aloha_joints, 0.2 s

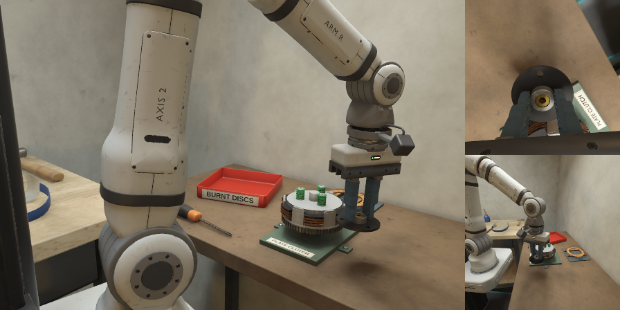R joints 14 1 123 1 56 95, 422 -90 108, 0 1 -100, -94 35 1, 27. Torso joints 392. Camera -158 -445 384, 61 75 -26, 78 -63 2
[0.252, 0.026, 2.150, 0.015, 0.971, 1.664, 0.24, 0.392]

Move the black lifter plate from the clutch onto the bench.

[0.297, 0.096, 2.220, 0.011, 0.829, 1.619, 0.00, 0.392]
